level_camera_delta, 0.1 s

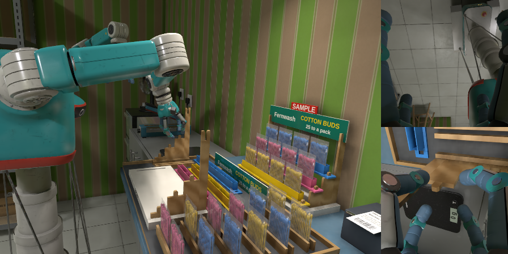R -51 235 990, 32 94 12, -87 25 43, 48, tips 0 -30 123, 30 0 123, 0 31 123, -31 0 123. L -318 51 1184, 0 100 0, 90 0 -44, 126, tips 0 73 123, 73 0 123, 0 -73 123, -73 0 123. Base. Camera 372, 1 21 98, 100 -3 0

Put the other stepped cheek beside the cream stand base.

R502503500500500500498t500502500i498500500m500498500r502500500 B500500500
